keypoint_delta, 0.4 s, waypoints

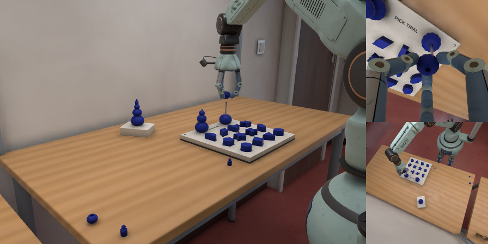R 164 225 1117, 0 100 -1, 67 1 74, 29, tips 0 -22 146, 21 12 146, -18 10 147. Base. Camera 365, 0 29 96, 100 0 0

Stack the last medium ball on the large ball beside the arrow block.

R501502509510501512490501491t500508497i490494496m511494495 B500500500
